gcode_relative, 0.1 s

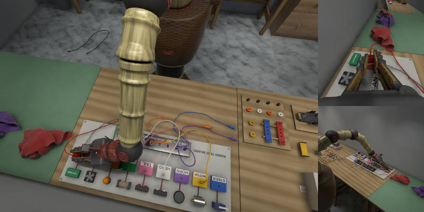R 811 -276 62, 17 -85 -50, -98 -21 2, 17. Base. Camera 817 69 680, -41 -9 -91, -18 98 -1

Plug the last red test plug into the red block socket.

G91 G1 X0.1 Y-1.2 Z5.9 A0.0 B0.0 C0.0 S25.8
